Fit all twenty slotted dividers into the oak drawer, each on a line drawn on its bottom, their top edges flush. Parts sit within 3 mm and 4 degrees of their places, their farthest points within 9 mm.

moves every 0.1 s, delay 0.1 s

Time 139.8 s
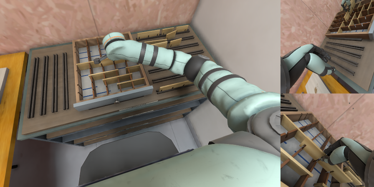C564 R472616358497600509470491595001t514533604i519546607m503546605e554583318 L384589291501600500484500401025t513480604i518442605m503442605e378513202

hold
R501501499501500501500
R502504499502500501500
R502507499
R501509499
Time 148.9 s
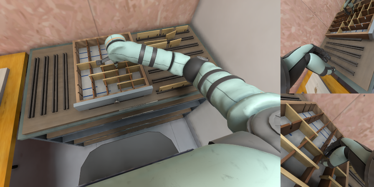C563 R474624357500600497472503596017t513524605i518553605m503554605e553584318 L384589291500600500484500401025t513480604i518442605m503442605e377514203

Re486532475
Ri500504502e484530473
Re483525474
Rm501502502e488515483
Ri501504501
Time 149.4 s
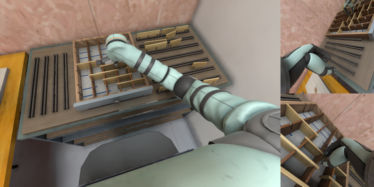C563 R474623357500600496472503596017t513524605i517553605m503555605e545599305 L384589291500600500484500401025t513480604i518442605m503442605e378513203

Ri501504501
Rm500501501
Ri501505501
R502504499t500497500i501509501m500505501
R502497499t500496500i501510501m500506501e503496505
R507488499i501510501m500506501e508493509
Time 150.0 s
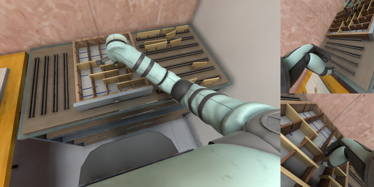C564 R474623356501600496472504596023t513522605i518558606m504557606e546599305 L384589291501600500484500401025t513480604i518442605m503442605e378513203

R521477498i500504500m500503500e515496505
R535473494i499497499m500499499e522503499
R550478491500501500500i499495499e533509493
R561486491e542511489
R565492491e547510485
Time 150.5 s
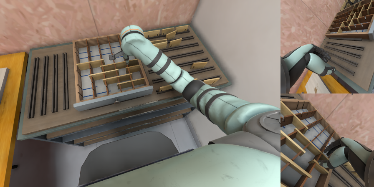C564 R492613354500600496473504596026t513521605i518559605m504559605e556600305 L384589291501600500484500401025t513480604i518442605m503442605e378513202

R565496491500501499500e549507482
R565498491500502499500
R565498491
R565499491500501500500
R565499491
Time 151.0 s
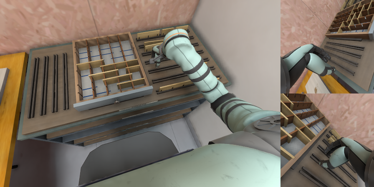C564 R526612349500600497475503597026t513521605i518558605m504559605e584604294 L384589291501600500484500401025t513480604i518442605m503442605e378513202

R565498490500501499500
R565498490500502499500e541491463
R564499491e535492459
R564500491501501499500e530491458
R564501491e524491458
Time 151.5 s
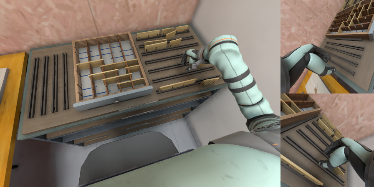C564 R561612345500600497477503597026t513521605i518558605m504559605e608599274 L384589291501600500484500401025t513480604i518442605m503442605e377513202

R563503491500501499500e516494461
R559508491500502500500e509498465
R551514492e503502470
R537519494500501499500
R524521496
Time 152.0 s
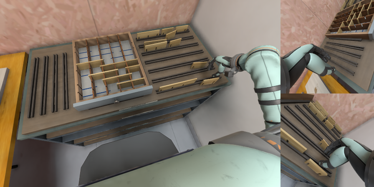C564 R592616341499600498478502598026t513521605i518558605m504559605e616597254 L384589291500600500484500401025t513480604i518442605m503442605e377514203

R512517497
R503510498
R500504499
hold
hold
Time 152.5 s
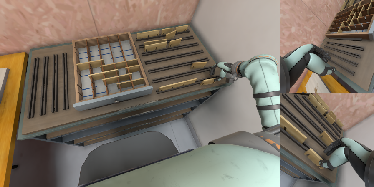C564 R597623340501600498479502598026t513521605i518558605m504559605e614599249 L384589291500600500484500401025t513480604i518442605m503442605e377514203

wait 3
R499499499
hold
hold
R500501499t500501500i500499500m500499500
R500505498501501500500t500505500i500495500m500495500
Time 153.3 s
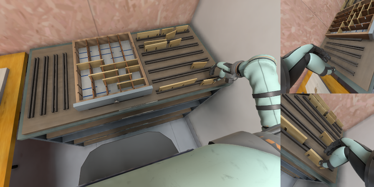C564 R596624340501600498479502598025t513521605i518558605m504559605e614599249 L384589291500600500484500401025t513480604i518442605m503442605e377514203

R500509498
R500511498t500505500i500495500m500495500
R500510499t500505500i500495500m500495500
R500507499t500505500i500495500m500495500
R501503499t500505500i500495500m500495500
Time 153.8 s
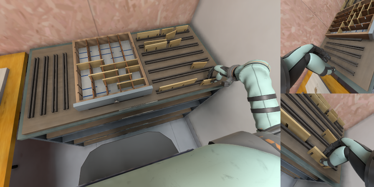C564 R596629339500600499480501598012t513527605i518551605m504552605e611602247 L384589291500600500484500401025t513480604i518442605m503442605e377514203

R501501499t500505500i500494500m500495500
Rt500505500i500494500m500495500
Rt499500500i500496500m500494500
Rt500505498i500496498m500499499
Rt501514495i499492497m500498498
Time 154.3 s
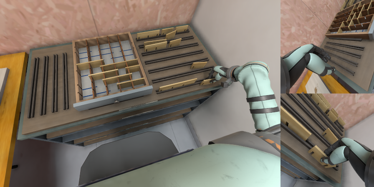C563 R596630339501600499480501598004t513529605i518545606m504545606e611602247 L384589291500600500484500401025t513480604i518442605m503442605e377514203

Rt502521492i499489495m500496497
Rt502521491i499488494
Rt503519492m500494497
Rt504518492
Ri499490496
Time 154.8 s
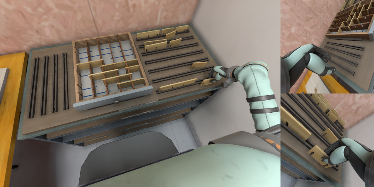C564 R596630339501600499480501598001t513533604i518545605m504547606e611602247 L384589291500600500484500401025t513480604i518442605m503442605e377514203

hold
hold
Rt502517493i499488495
hold
hold
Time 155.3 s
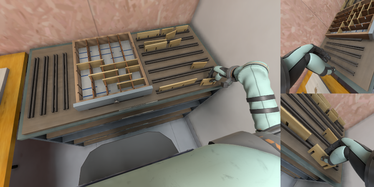C564 R596630339501600499480501598001t514533604i519546606m504546605e611602247 L384589291500600500484500401025t513480604i518442605m503442605e377514203

hold
hold
R500493499
R500486499e504497504
R500474500e509492507
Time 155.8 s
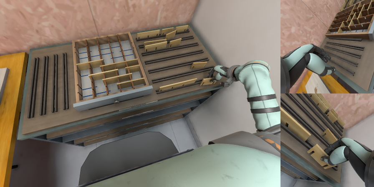C564 R596627339501600499480501598001t514533604i519546606m504546605e612601247 L384589291500600500484500401025t513480604i518442605m503442605e377513203

R500464500e514485510
R497461501
R492464502 L500499499
R477471506
R461478510e503491530
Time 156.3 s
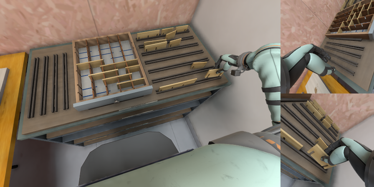C563 R593610340501600499480501598001t514533604i519546606m504546605e618594253 L383589291500600500484500401025t513480604i518442605m503442605e377514203

R450486513500499501500e496497537
R444492514501498501500e490500541
R443496514e484503542
R442498514501499501500e477506543
R442500515501498501500e470509543
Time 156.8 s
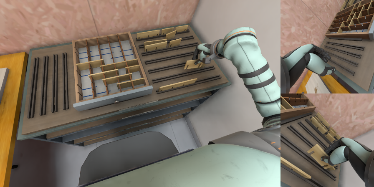C564 R561606349501600500478501598001t514533604i519546606m504546605e613592278 L384589291500600500484500401025t513480604i518442605m503442605e377514202

R441501515e464510541
R441501515501499501500e460509538
R441501514501498501500e456509535
R441501514501498501500
R441500514
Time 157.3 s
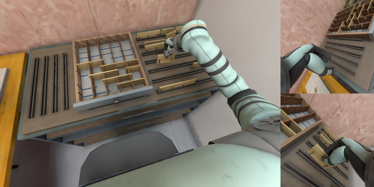C564 R532607356501600500476500597001t514533604i519546606m504546605e596596295 L384589291500600500484500401025t513480604i518442605m503442605e377513202

R441500514501499501500
R441501514502498501500
R441502514
R442502514501498502500
R444503514
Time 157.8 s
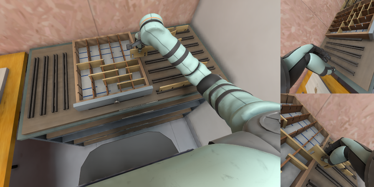C564 R500608365500600502474498597001t514533604i519546606m504546605e569595308 L384589291500600500484500401025t513480604i518442605m503442605e378513202

R449505513501498501500
R458507510
R468509506
R482510503501499501500
R493509501
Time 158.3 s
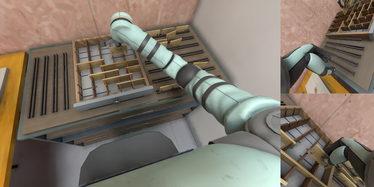C564 R477613371500600503472497596001t514533604i519546606m504546605e548589313 L384589291501600500484500401025t513480604i518442605m503442605e378513202

R499504500
hold
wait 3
R501499499
R502499499
hold
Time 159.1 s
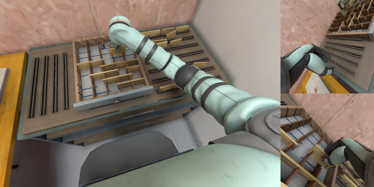C564 R476614371499600503472497596001t514533604i519546606m504546605e547590313 L384589291501600500484500401025t513480604i518442605m503442605e378513202

hold
hold
R502500498503499500500
R502502498506498501500
R503502498505498501500
R502500498503498500500
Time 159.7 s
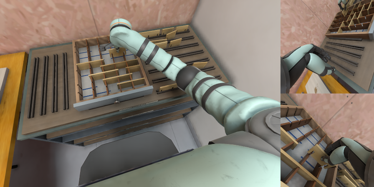C564 R476615371498600509470491595001t514533604i519546606m504546605e550591312 L384589291501600500484500401025t513480604i518442605m503442605e378513202

R501501499
R501503499
R502503499
R502502499
hold
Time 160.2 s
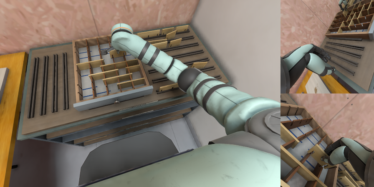C564 R477617370498599510469490594001t514533604i519546606m504546605e551592312 L384589291501600500484500401025t513480604i518442605m503442605e378513202

hold
hold
R500501500
R500504500
R501507499
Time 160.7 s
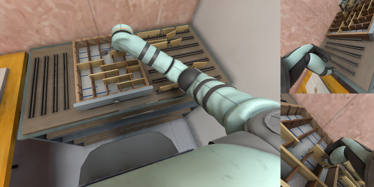C564 R476618371498599510469490594001t514533604i519546606m504546605e550592312 L384589291501600500484500401025t513480604i518442605m503442605e378513202

R501510499
R501511499500501500500
R501511499
R501512499
R502513499
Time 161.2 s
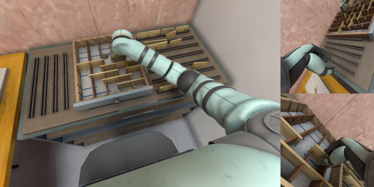C564 R476623371499599510470490595000t513533604i519546606m504547605e550594310 L384589291500600500484500401025t513480604i518442605m503442605e378513202

R501514499
R501511500
R501507499
R501505499
hold
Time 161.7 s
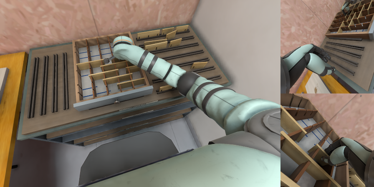C564 R477629371499599510469490595000t514533604i519546606m504547605e550595309 L384589291501600500484500401025t513480604i518442605m503442605e378513202

hold
hold
Rt502513495i499491496m500495498
Rt501504499i500497499m500498500
Rt500499500i500501500m500501500
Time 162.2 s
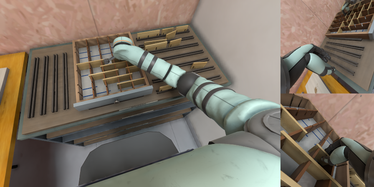C564 R476629371499599510469490595001t514533604i519546606m503547605e550595309 L384589291501600500484500401025t513480604i518442605m503442605e378513203

Rt500499500i500501500m500501500
Rt500498500i500502500m500502500
Rt500498500i500502500m500503500
R502498499t500495500i500506500m500506500
Rt499491500i499509500m500509500
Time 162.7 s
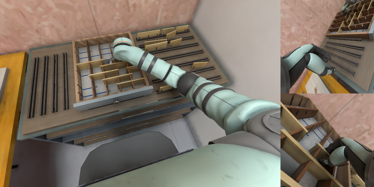C564 R476630370499599510469490595008t514530604i519549606m503550606e551595309 L384589291501600500484500401025t513480604i518442605m503442605e378513202

hold
Rm500504499
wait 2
Rt500499500i499500499
hold
R501497499
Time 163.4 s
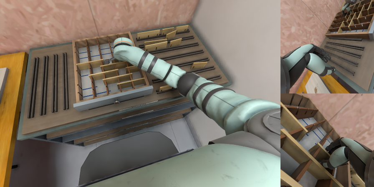C564 R477630371499599510469490595024t513521604i518558605m503558605e551595309 L384589291501600500484500401025t513480604i518442605m503442605e378513202

R501492499e501495504
R501486499
R503478499500499500500
R507473498500497500500
R519473494499492499500
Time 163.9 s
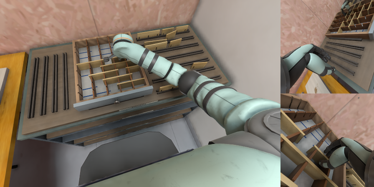C564 R477625370499599510469490595025t513521604i517558605m503558605e551594310 L384589291501600500484500401025t513480604i518442605m503442605e378513202

R531475491498488498500
R538479488498486498500
R541482487498484499500
R543484487497483499500
R543486487497483498500
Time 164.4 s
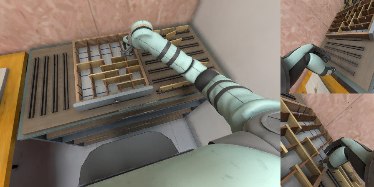C564 R493613366499600508449493585025t513521604i517558605m503558605e569592311 L384589291501600500484500401025t513480604i518442605m503442605e378513202

R543488486497483498500
R543489486497483499500
R543489487497483499500
R543490487497483499500
R540491487497484500500
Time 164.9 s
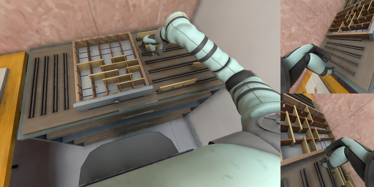C564 R518606358500600503422498562025t513521604i517558605m503558605e598584304 L384589291501600500484500401025t513480604i518442605m503442605e377513202

R536492489497486500500
R529493491497489499500
R522495493498491499500
R516496495499493500500
R512497496499495500500
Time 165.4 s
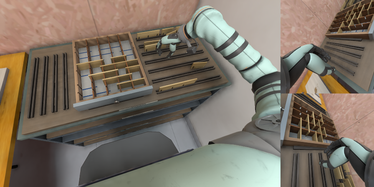C564 R533603353501600500411501545025t513521604i517558605m503558605e607578299 L384589291500600500484500401025t513480604i518442605m503442605e377513202

R507497497
hold
R501499499
hold
L500498499
R500493499e503487501 L501493498e499499499
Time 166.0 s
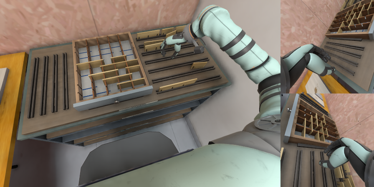C564 R536602352501600499409501541025t513521604i517558605m503558605e610577298 L384589291500600500484500401025t513480604i518442605m503442605e377513202

R500484499e506468501 L501484498e498493497
R501476499e507457500 L500477498e497487497
R502473498e505457500 L500473497e497485497
R501473499e503461500 L500473498e497486496
R500476500e501466500 L500475500e496488497
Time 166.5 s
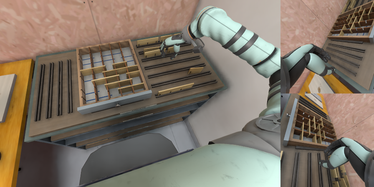C561 R534601357501600499409501541025t513521604i517558605m503558605e611567303 L382588295500600501484501401025t513480604i518442605m503442605e375517205

R500480500e500471499 L500480500e496490498
R500481500e500473499 L500481500e496490499
R501486499e499476499 L500485499e495493499
R501493499e499483499 L501493499e496498500
Re499493501
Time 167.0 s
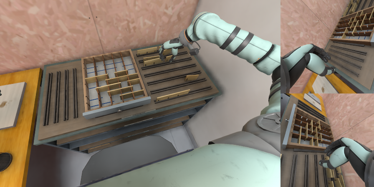C559 R533605361501600499409501541025t513521604i517558605m503558605e610564307 L381591300501600500484500401025t513480604i518442605m503442605e372523208

hold
R500498500
hold
hold
B500501505
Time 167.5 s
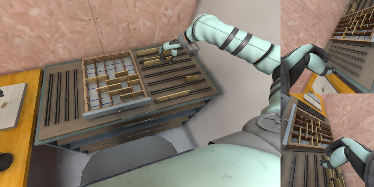C560 R533605361501600499409501541025t513521604i517558605m503558605e610564307 L381591299500600500484500401025t513480604i518442605m503442605e372523207

B501502515
B502504528
B502505540
L498499499500500500500 B503507551
B503508560
